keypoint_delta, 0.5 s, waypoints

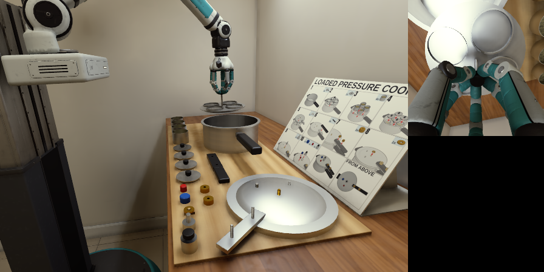R 77 119 1073, 0 100 0, -44 0 90, 15, tips 0 -15 145, 16 -5 147, 10 14 146, -9 12 146, -13 -4 146. Base. Camera 328, -1 30 96, 100 4 0

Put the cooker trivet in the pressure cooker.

R520513335495500511507500485t500518488i472509480m484475479r517479482l526509480 B500500500
